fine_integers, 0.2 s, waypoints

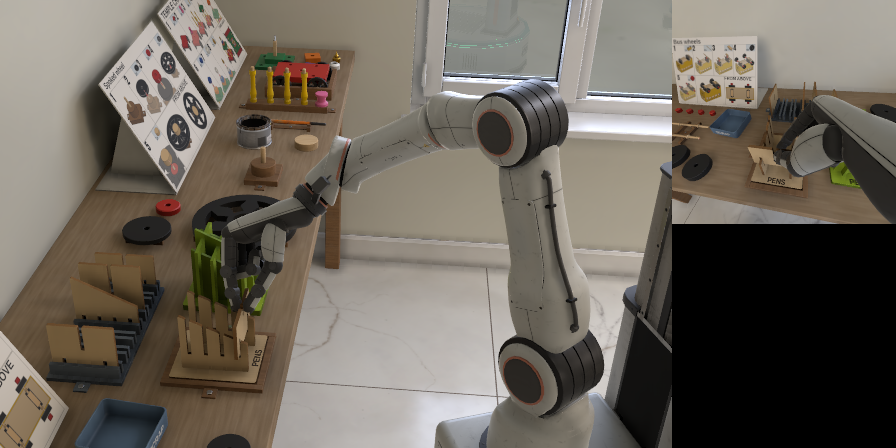R 448 -344 119, 30 51 -80, 88 -48 2, 0, tips 21 56 176, 23 76 178, 9 64 89, -14 61 80, -31 59 73. Base. Camera 635 891 1023, -23 -82 -52, -96 26 1
44808,-34369,11946,-23380,-14020,-7838,0,2135,5578,17578,2325,7597,17789,938,6359,8887,-1395,6099,7964,-3084,5920,7262,0,0,0

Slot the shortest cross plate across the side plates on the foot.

44831,-34435,11687,-23379,-14020,-7841,20,2556,8647,16216,2913,4595,16345,932,6294,8930,-1414,6138,7928,-3020,5901,7319,18,-9,-1
